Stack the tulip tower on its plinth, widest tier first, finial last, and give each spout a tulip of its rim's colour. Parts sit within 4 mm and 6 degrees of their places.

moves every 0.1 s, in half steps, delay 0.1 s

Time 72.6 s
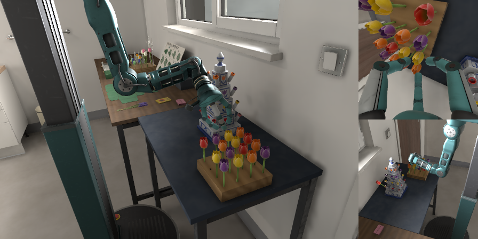C528 R532611442541588477503524597039t500472652i524514653m476514653e444569461

R520540489t500502500i497498500m503498500
R518534491t500505500i495497500m505497500
R511524494
R505512497t500505500i495497500m505497500
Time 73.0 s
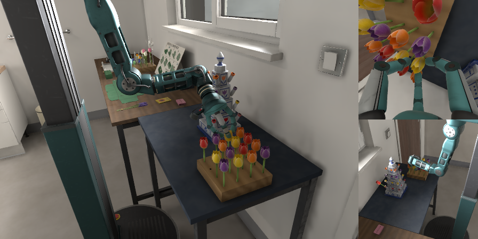C528 R537619440541588477503524597035t500474652i522513653m478513653e448569461

Rt500505500i495497500m505497500
Rt500501500i499499499m501499499
Rt500502499i497498498m504498498
R500498500
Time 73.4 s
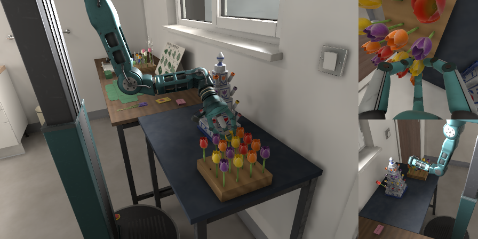C528 R537620439541588477503524597028t500477653i519511653m481511653e449569461

R500486500
R500470500
R500442502
R501420506502498500500
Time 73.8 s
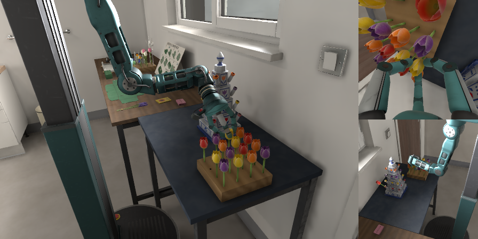C528 R537615439541588477503524597027t500478652i519511652m481511653e448569461

R508414524501492504500
R515416545499486506500
R525426567499480508500
R534434579498478510500
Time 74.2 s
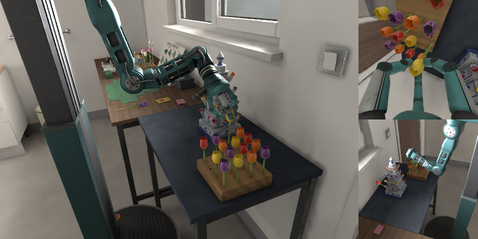C528 R539597446540589480495524597027t500478652i519511652m481511653e454568464

R539438582496478510500
R541440580495478507500
R544440578495478505500
R546440579495478505500
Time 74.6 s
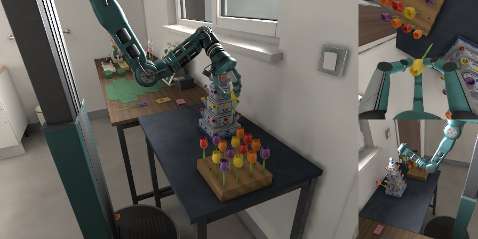C528 R547585462537591484479526594027t500478652i519511652m482511653e464564469

R548442579493478505500
R547444581493478505500
R543444584493478505500
R538444586493476505500
